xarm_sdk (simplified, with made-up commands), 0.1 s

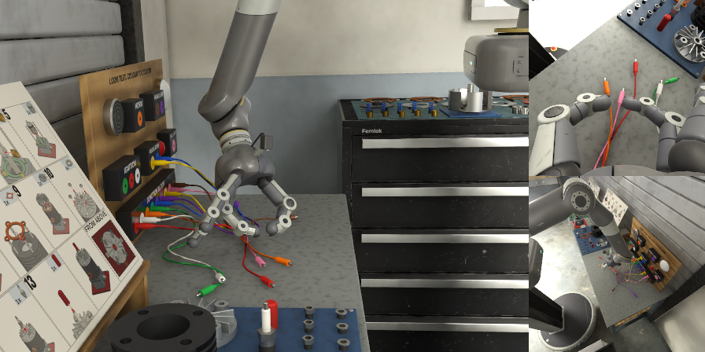R 511 149 51, -39 53 -75, 71 69 12, 16, tips 0 -21 158, 30 124 157, 0 19 160, -30 124 158. Base. Camera 275 1131 411, 22 -94 -24, -97 -22 -3
arm.set_servo_cartesian([510.5, 149.4, 51.4, 170.9, -40.4, 140.1])
arm.set_gripper_position(92)
arm.move_thumb(0.0, -21.2, 157.8)
arm.move_index(30.3, 124.4, 156.8)
arm.move_middle(0.0, 18.5, 159.9)
arm.move_ring(-30.3, 123.7, 158.0)
base.move(0.0, 0.0, 0.0)

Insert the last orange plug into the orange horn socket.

arm.set_servo_cartesian([507.4, 143.4, 52.6, 171.3, -40.6, 143.1])
arm.set_gripper_position(90)
arm.move_thumb(0.0, -21.5, 158.0)
arm.move_index(30.3, 124.4, 156.7)
arm.move_middle(0.0, 18.8, 159.9)
arm.move_ring(-30.3, 126.1, 155.6)
base.move(0.2, 0.0, 0.0)
